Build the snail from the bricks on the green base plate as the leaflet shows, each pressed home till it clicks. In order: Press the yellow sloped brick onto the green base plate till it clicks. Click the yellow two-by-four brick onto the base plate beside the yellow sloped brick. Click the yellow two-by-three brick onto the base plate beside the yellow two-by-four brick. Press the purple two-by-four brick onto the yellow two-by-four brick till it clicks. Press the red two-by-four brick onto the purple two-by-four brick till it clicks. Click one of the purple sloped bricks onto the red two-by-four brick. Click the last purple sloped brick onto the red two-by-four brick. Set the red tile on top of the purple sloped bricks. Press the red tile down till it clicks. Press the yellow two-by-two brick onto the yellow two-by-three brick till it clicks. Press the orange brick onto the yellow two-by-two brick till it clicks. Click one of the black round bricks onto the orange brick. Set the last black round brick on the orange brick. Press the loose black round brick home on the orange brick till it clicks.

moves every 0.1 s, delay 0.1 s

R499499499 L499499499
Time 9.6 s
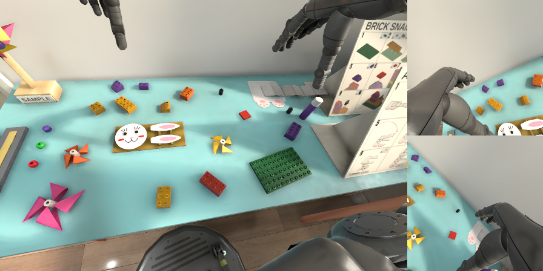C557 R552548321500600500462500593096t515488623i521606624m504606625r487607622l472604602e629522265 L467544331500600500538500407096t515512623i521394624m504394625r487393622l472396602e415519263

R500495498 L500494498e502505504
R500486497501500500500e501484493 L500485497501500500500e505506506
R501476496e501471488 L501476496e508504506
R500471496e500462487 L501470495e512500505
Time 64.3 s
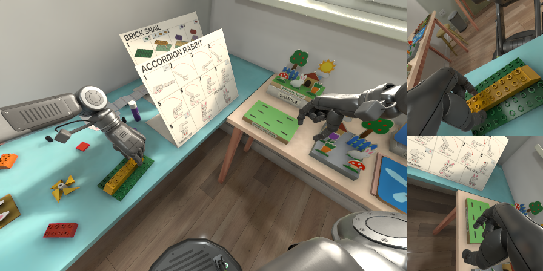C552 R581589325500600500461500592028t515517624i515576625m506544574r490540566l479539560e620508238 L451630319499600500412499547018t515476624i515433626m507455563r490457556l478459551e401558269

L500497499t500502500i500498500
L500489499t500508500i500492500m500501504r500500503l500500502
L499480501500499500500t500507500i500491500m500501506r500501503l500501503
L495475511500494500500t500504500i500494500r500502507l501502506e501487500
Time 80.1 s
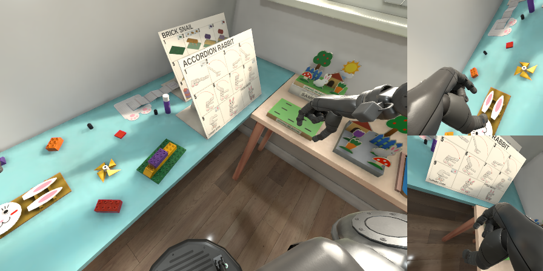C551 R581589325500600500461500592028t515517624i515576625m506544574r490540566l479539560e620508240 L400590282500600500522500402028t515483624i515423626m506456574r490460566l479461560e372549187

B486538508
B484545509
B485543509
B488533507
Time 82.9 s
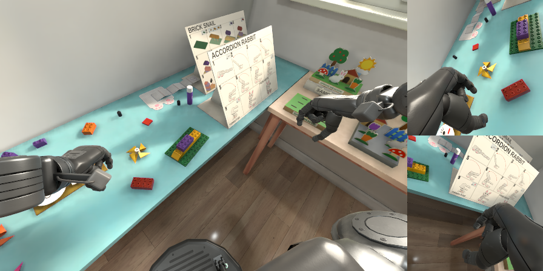C551 R581589325500600500461500592028t515517624i515576625m506544574r490540566l479539560e620507240 L446611297500600500503500400028t515483624i515423626m506456574r490460566l479461560e378538235

L538524512500505500500e524514545
L528522508e518515533
L516518505500502500500e511514520
L506510502e505508509
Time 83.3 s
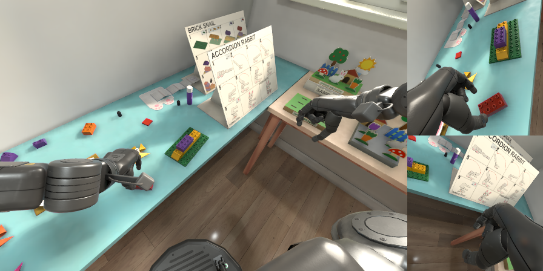C551 R581590325500600500461500592028t515517624i515576625m506544574r490540566l479539560e620507239 L460621301500600499497499400028t515483624i515423626m506456574r490460566l479461560e388543254

Le501503502
hold
hold
hold
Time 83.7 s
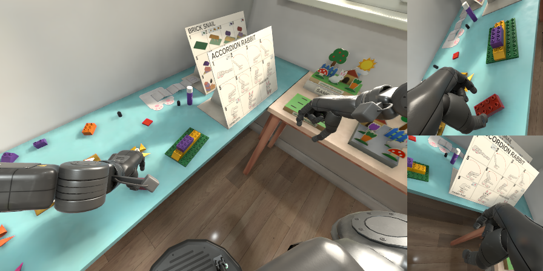C551 R581590325500600500461500592028t515517624i515576625m506544574r490540566l479539560e620507240 L461623302500600500497500400028t515483624i515423626m506456574r490460566l479461560e389546256

hold
hold
L498498499
hold
L499499499
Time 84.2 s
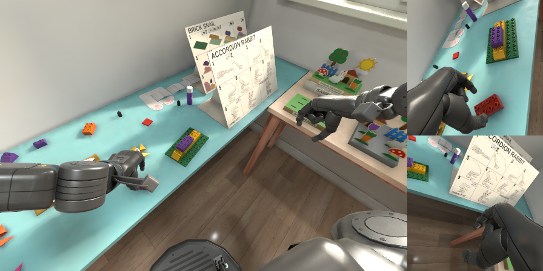C551 R581590325500600500461500592028t515517624i515576625m506544574r490540566l479539560e620507240 L461623302500600500496500400028t515483624i515423626m506456574r490460566l479461560e389546256

hold
hold
L500506499
L500513499501501499500
L500519499
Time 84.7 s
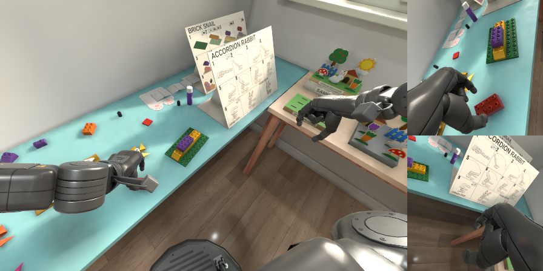C551 R581590325500600500461500592028t515517624i515576625m506544574r490540566l479539560e620508240 L461623302500600500496500400028t515483624i515423626m506456574r490460566l479461560e389546256

L499519500e502512504
L499518500
L499515500
L499509499
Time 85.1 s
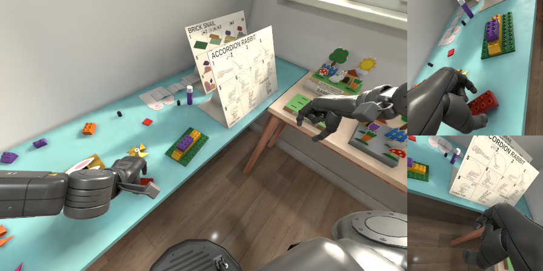C551 R581590325500600500461500592028t515517624i515576625m506544574r490540566l479539560e620507240 L461631302500600500496500400028t515483624i515423626m506456574r490460566l479461560e389551257

hold
hold
hold
Lt500495500i500506500
hold
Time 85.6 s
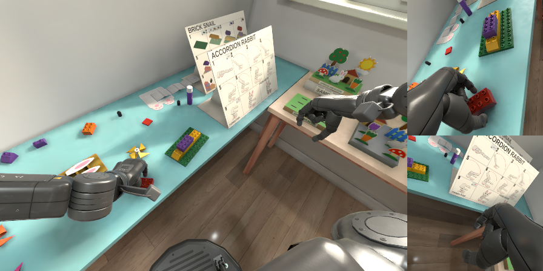C551 R581589325500600500461500592028t515517624i515576625m506544574r490540566l479539560e620507240 L461633301500600500496500400028t515483624i515423626m506456574r490460566l479461560e389553258

Li500506500
Lt500496500i500507500
Lt500496500i500507500
Li500507500
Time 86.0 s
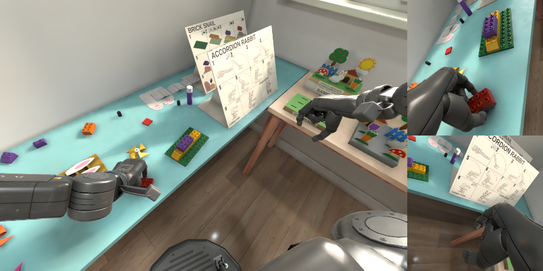C551 R581590325500600500461500592028t515517624i515576625m506544574r490540566l479539560e620508240 L461633301500600500496500400020t515478624i515430626m506456574r490460566l479461560e389553258

Lt500499500i500503499
Lt500493498i501509497m500500499r500500499l500500499
Lt501486497i502514496m500500497r500500497l501500497
Lt501482496i503517495
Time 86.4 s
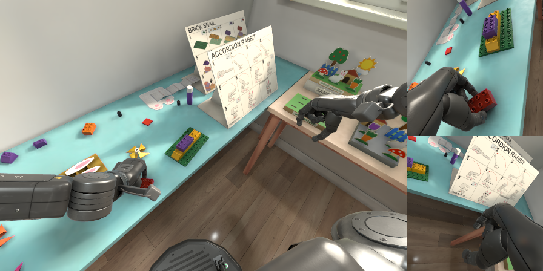C551 R581590325500600500461500592028t515517624i515576625m506544574r490540566l479539560e620507240 L461633301500600500496500400017t515477624i515434626m506456574r490460566l478461560e389553258

L500494500t501482496m500500497r500500497l501499497
L500485500i502517495m500500497r500500497l501499497
L503477504500496500500t501482495m500500497
L509474512500490500500t502482495m500500497r500500497l500500498
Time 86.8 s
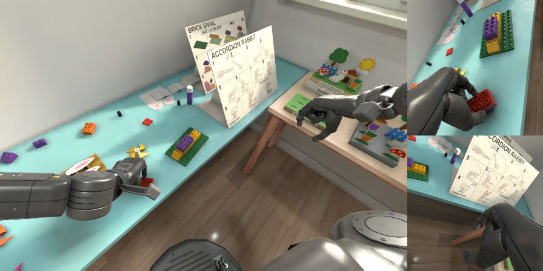C551 R581590325500600500461500592028t515517624i515576625m506544574r490540566l479539560e620507239 L461631301500600500496500400016t515476624i515435625m507456570r490460562l479460556e389552257

L516477519500485500500m500500497r500499497l500500498e526486525
L519482522500482500500
L520486523500481500500i503518494m500500497r500499497l500499498
L519489522500481500500
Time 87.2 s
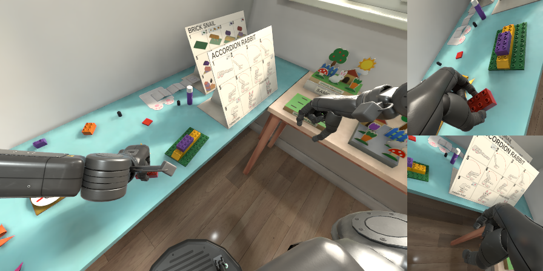C551 R581590325500600500461500592028t515517624i515576625m506544574r490540566l479539560e620507240 L467622308500600501514501401016t515476624i515435626m507456567r490459559l479460553e397547265

L519490522500481500500m500500497r500499498
L519492523500481500500e537499523
L519492523500481500500t501483496m500499498r500499499l500499499
L519492523500481500500
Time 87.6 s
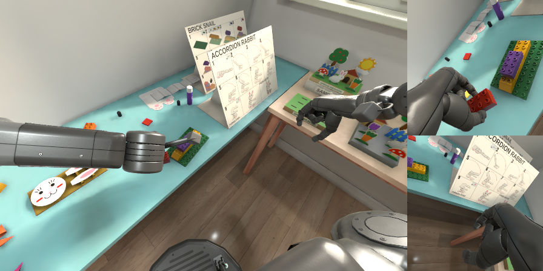C551 R581590325500600500461500592028t515517624i515576625m506544574r490540566l479539560e620507240 L475618317500600500539500408016t516476624i515435625m507456564r490458557l478459552e411547275

L520492522500481500500
L520493523501481500500
L519494523501481500500e538514514
L519495523500481500500e537521512
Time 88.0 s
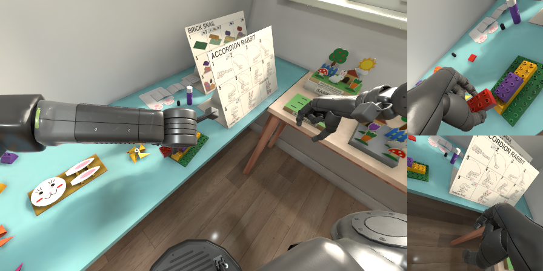C551 R581590325500600500461500592028t515517624i515576625m506544574r490540566l479539560e620507240 L483616327500600500562500422016t515476624i515435625m507455562r490458556l478458551e425548282

L518498521500482500500e537525510
L517501520500483500500e537521507
L512507514501487500500
L507513508501493500500
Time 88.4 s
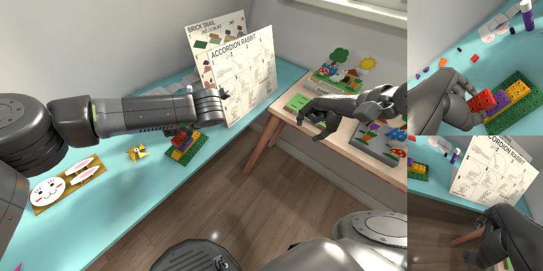C551 R581589325500600500461500592028t515517624i515576625m506544574r490540566l479539560e620507239 L490615335500600499580500440016t515476624i515435625m507455562r490458556l478458551e440556285

L502513503
L499507500500499500500
L499501500
hold
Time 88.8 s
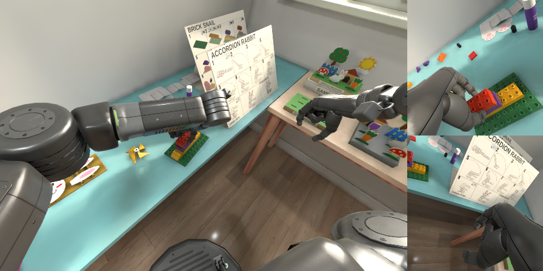C551 R581589325500600500461500592028t515517624i515576625m506544574r490540566l479539560e620507239 L492619338500600500584500446016t515476624i515435625m507455562r490458556l478458551e444560286

hold
L499501500
L499502501500501499500e500507499
L499503501e499511499
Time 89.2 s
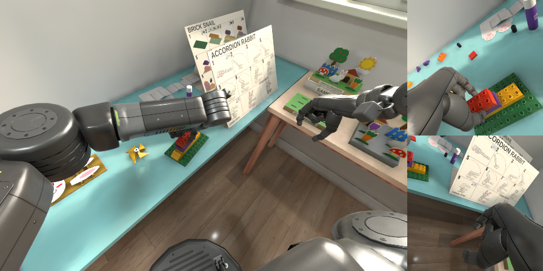C551 R581589325500600500461500592028t515517624i515576625m506544574r490540566l479539560e620507239 L492619338500600500584500446016t515476624i515435625m507455562r490458556l478458551e445560286

L499503500e500511499
L499503500
L499502500
hold
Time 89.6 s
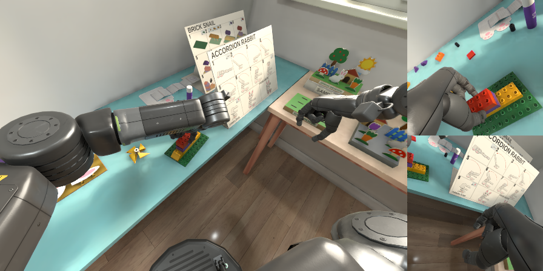C551 R581590325500600500461500592028t515517624i515576625m506544574r490540566l479539560e620507239 L492621338501600500584499445016t515476624i515435625m507455562r490458556l478458551e444564286

hold
hold
L499504499t502472491i504526490m500500501l500500501
L499506499t504461483i507536482
L500508499t504460483i507537482r499499500
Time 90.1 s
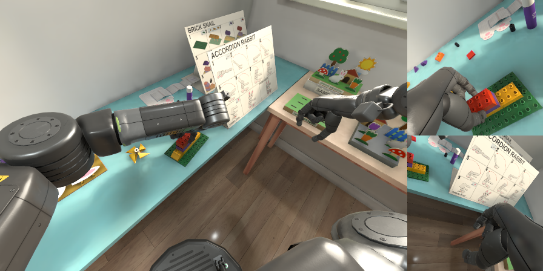C551 R581590325500600500461500592028t515517624i515576625m506544574r490540566l479539560e620507240 L492621339501600500584499445016t515476624i515436625m507455563r490458556l478458551e444564286

L500511499t505460483i508538481l501500500
L499513499
L499515499i508539480m500500499
L499516499
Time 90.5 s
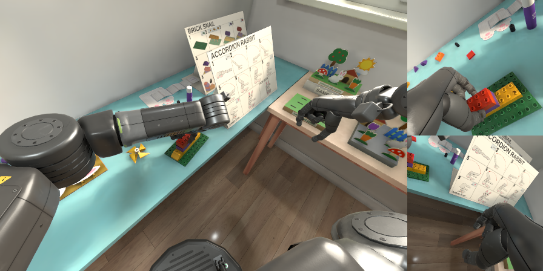C551 R581590325500600500461500592028t515517624i515576625m506544574r490540566l479539560e620507240 L492622339501600501584500445015t515474624i515435625m507455563r490457556l478458551e445565287

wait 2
L499515499
L499510499
L498504500
L498504500
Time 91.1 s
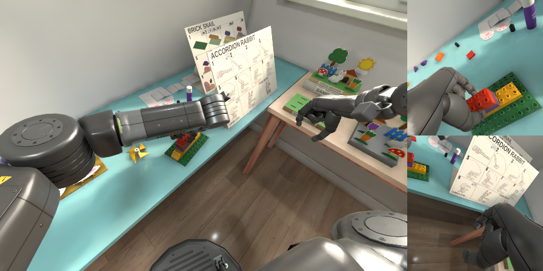C551 R581590326500600500461500592028t515517624i515576625m506544574r490540566l479539560e620507241 L492622339501600501584500445015t515474624i515435625m507455562r490457556l478458551e445565287

hold
hold
hold
hold
L498499500
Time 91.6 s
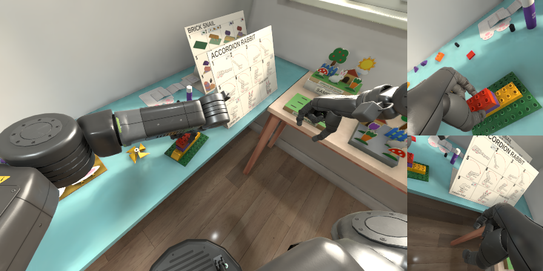C551 R581589325500600500461500592028t515517624i515576625m506544574r490540566l479539560e620507240 L492622339501600500584500445015t515475624i515435625m507455562r490457556l478458551e444565286

L498495500
L498495500
L498497499
L499500499
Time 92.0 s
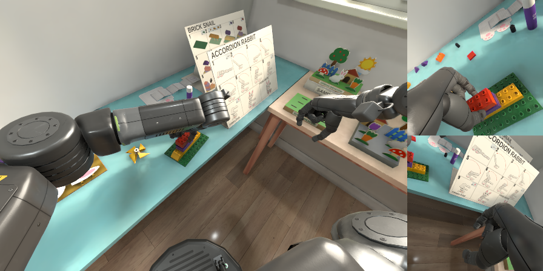C551 R581589325500600500461500592028t515517624i515576625m506544574r490540566l479539560e620507239 L492620338501600500584499445015t515475624i515435625m507455562r490457556l478458551e444564286

L499501499
L499503499
L499503499
hold
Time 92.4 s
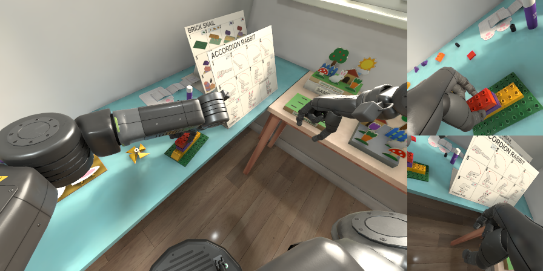C551 R581589325500600500461500592028t515517624i515576625m506544574r490540566l479539560e620507239 L492621338501600500584499445015t515475624i515435625m507455562r490457556l478458551e444565286

L499500500500499500500
hold
hold
L500500499
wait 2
L500501498
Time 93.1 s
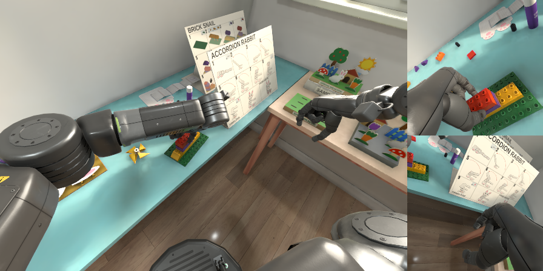C551 R581589325500600500461500592028t515517624i515576625m506544574r490540566l479539560e620507239 L492621339501600500584499446015t516475624i515435625m507455562r490457556l478458551e444565286

hold
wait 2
L500503499
L500506499
L500508499
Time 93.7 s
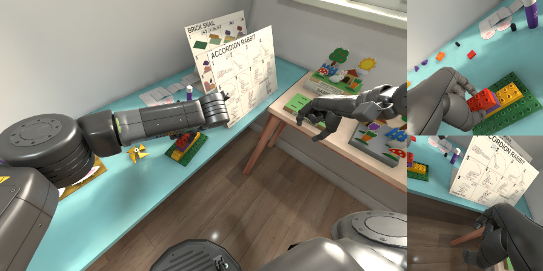C551 R581590325500600500461500592028t515517624i515576625m506544574r490540566l479539560e620507239 L492622338501600500584500446015t516475624i515435625m507455562r490457556l478458551e444565286

L500510499
L500512499
L500514498
hold
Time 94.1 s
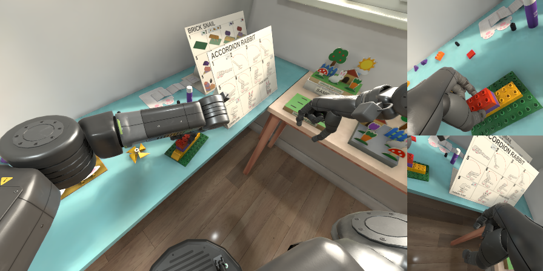C551 R581590325500600500461500592028t515517624i515576625m506544574r490540566l479539560e620507240 L492623339500600501584500446015t515474624i515435625m507455562r490457556l478458551e445566286

L500512499
L500513499
L500512499
L499506499
L499501500e500497500
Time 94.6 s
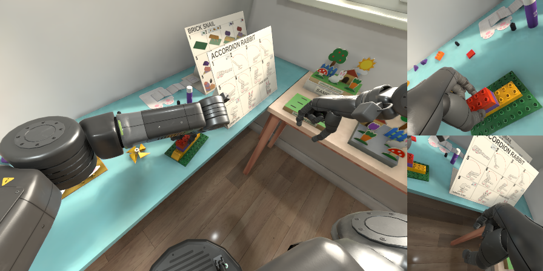C551 R581590325500600500461500592028t515517624i515576625m506544574r490540566l479539560e620507240 L492623339500600501584500446014t515474624i515434625m507455562r490457556l478458551e445566286

L499501500
L499501499
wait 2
L499501499t503470489i506531487
L499500499t501489497i502511497
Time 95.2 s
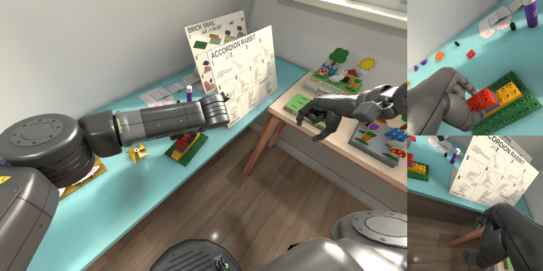C551 R581589325500600500461500592028t515517624i515576625m506544574r490540566l479539560e620507239 L492622338501600500584500446015t516474624i515434625m507455562r490457556l478458551e444565286

L499499499t500501500i500499500
Lt500501500i500499500
Lt500501500i500498500
L499497499t500501500i500498500
L499488499t500505500i500495500m500501502r500501501l500501501
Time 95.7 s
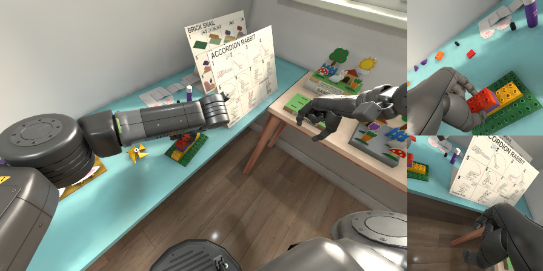C551 R581590325500600500461500592028t515517624i515576625m506544574r490540566l479539560e620507239 L492622338501600500584499446019t515477624i515432626m507455562r490457556l478458551e444565286

L496479500500502500500t500508500i500491500m500501506r500500503
L481477500499508501500t500506500i500493500m500502507r500501504l501503503
L464481500498514501500m500501507r500501503l501502505
L453488499497518502500m499500506r501503504l500500504e449485490
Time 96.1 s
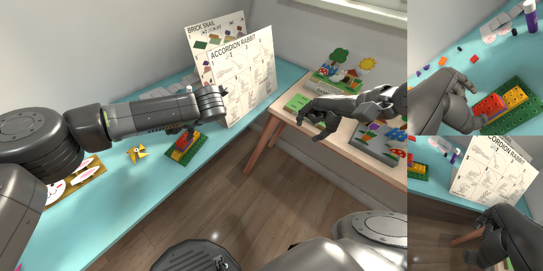C551 R581590325500600500461500592028t515517624i515576625m506544574r490540566l479539560e619507239 L487615338500600499580500440028t515483624i515423626m507457568r490458559l478460554e441562286

L451494499497519502500t499499501i500501500r500502504l500500503e449487486
L450498499497520503500m500499503e450490483
L451500500498520503500t500499500r500500502l500500502e452494479
L451501500498520503500m500500501r500500502e454495476
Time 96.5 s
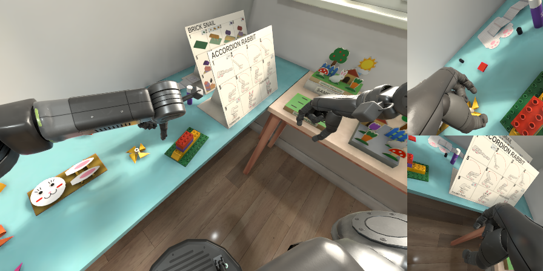C551 R581589325500600500461500592028t515517624i515576625m506544574r490540566l479539560e620507239 L468613338496600495561499421028t515483625i515424626m506457574r490460564l478461557e420557280

L451501499498520503500l501500502e456495474
L450502498498520503500r500500502e458496472
L450501498499520504500r500499501
L451500499499520504500
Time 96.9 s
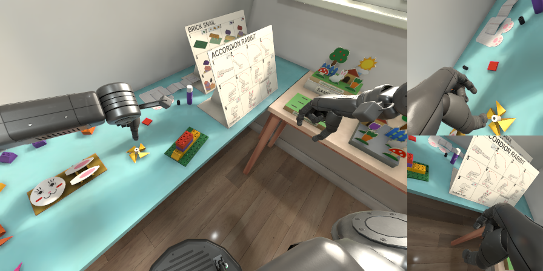C551 R581589325499600500461500592028t515517624i515576625m506544574r490540566l479539560e620507239 L448614338490599495537499407028t515482624i515424626m506457574r490460566l479461560e402555270

L451501499499520504500
L451502499499520503500e471498467
L450502498500520503500e473498466
L451501498500519504500e477499468
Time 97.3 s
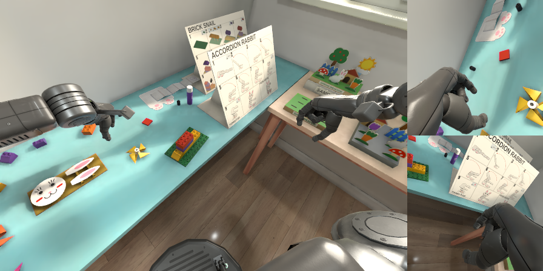C551 R581590325500600500461500592028t515517624i515576625m506544574r490540566l479539560e620508239 L428615338484599497510499400028t515483624i515424626m506457574r490460566l479461560e389555257

L450502498500520504500e479501469
L450501499501520504500e482500471
L449502498501520504500e485501473
L450501498501520504500e488502476
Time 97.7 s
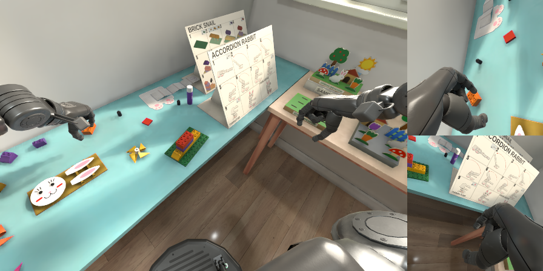C551 R581589325500600500461500592028t515517624i515576625m506544574r490540566l479539560e620507239 L409615338478598503483499402028t515483624i515424626m506457574r490460566l479461560e380554244

L450501498501521504500e491504480
L450502498502521504500
L450502499502520503500
L449504498502520503500
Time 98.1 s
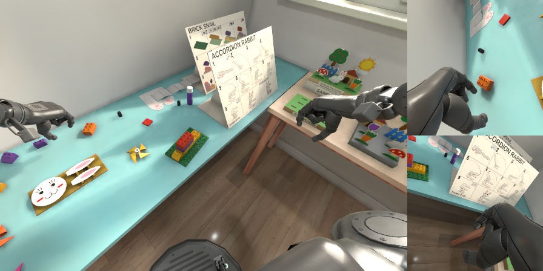C551 R581590325500600500461500592028t515517624i515576625m506544574r490540566l479539560e620508240 L389616338475596511456499410028t515483624i515424626m506457574r490460566l479461560e377556237

L451504498502521504500
L452506498502520504500
L457508499503519503500
L466511499503515502500
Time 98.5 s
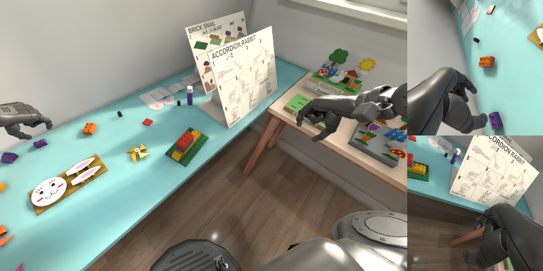C551 R581590325500600500461500592028t515517624i515576625m506544574r490540566l479539560e621508240 L369619338476595520434499425028t515483624i515424626m506457574r490460566l479461560e377563236

L478512498502510502500
L489508499
hold
hold
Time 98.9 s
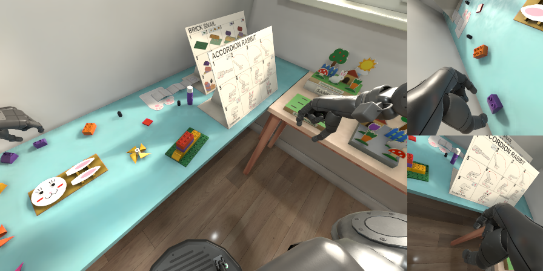C551 R581590325500600500461500592028t515517624i515576625m506544574r490540566l479539560e621507240 L361623337477594525425500434028t515483624i515424626m506457574r490460566l479461560e379568240

hold
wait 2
L499498500
hold
hold
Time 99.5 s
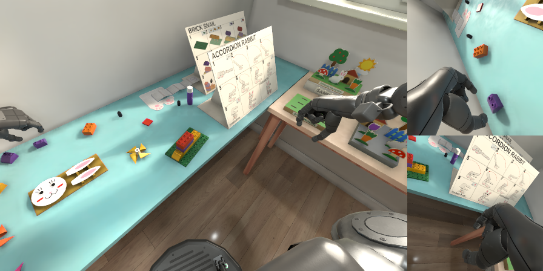C551 R581590325500600500461500592028t515517624i515576625m506544574r490540566l479539560e621507240 L361623338477594525425499433028t515483624i515424626m506457574r490460566l479461560e379568241

hold
L501505499
L502513499
L502519499
L501520499e502507502
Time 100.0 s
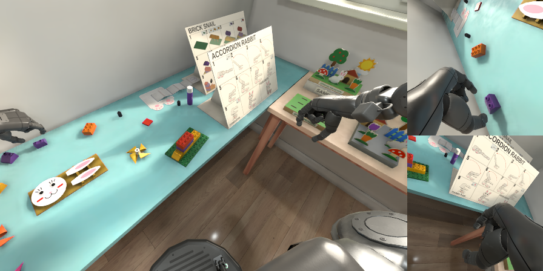C551 R581590325500600500461500592028t515517624i515576625m506544574r490540566l479539560e621508240 L361625338477594525425499433028t515483624i515424626m506457574r490460566l479461560e380569241

L501518500
L501515499
L501508499
L500502499
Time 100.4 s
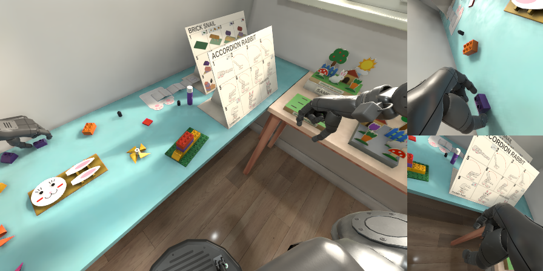C551 R581590325500600500461500592028t515517624i515576625m506544574r490540566l479539560e621507240 L362633337477594525425499433028t515483624i515424626m506457574r490460566l479461560e381572242

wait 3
Lt500497500i500504500
Lt500495500i500506500
Li500506500
Lt500496500i500506500
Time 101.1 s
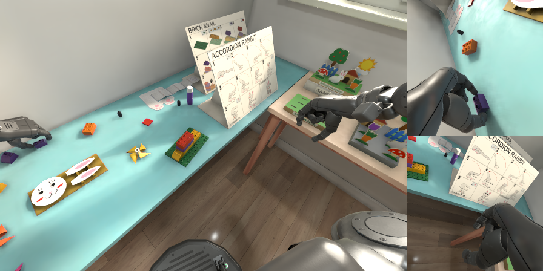C551 R581590325500600500461500592028t515517624i515576625m506544574r490540566l479539560e621507240 L362633337477594525425499433022t515479624i515428626m506457574r490460566l479461560e381572242

Lt500496500i500506500
Li500506500
Lt500496500
Lt500495499i501507498
Lt501488497i502513496m500500497r500500497l500500497
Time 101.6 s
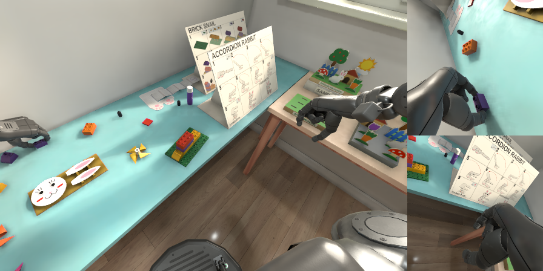C551 R581590325500600500461500592028t515517624i515576625m506544574r490540566l479539560e621507240 L362633337477594525425499433017t515477624i515433626m506457574r490460566l479461560e381572242

Lt502483495i503518494
L500497500m500500497r500500497
L501489500t501482496i502517495m500500497r500500497l501499498
L505479500500501500500m500500497r500500497l501499498
